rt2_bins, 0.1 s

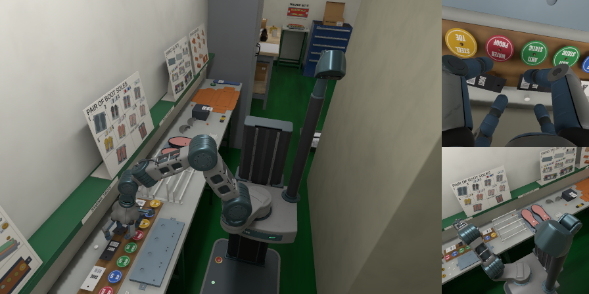R 331 -502 932, 7 -21 -98, 81 -56 17, 99, tips 0 -58 157, 31 0 158, 0 60 158, -31 0 157. Base. Camera 967 -11 1855, -81 -15 -56, -21 98 5

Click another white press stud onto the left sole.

0 131 124 129 125 128 126 132 128 131 128 128 128 128 128 125 128 128 128 128 128 128 128
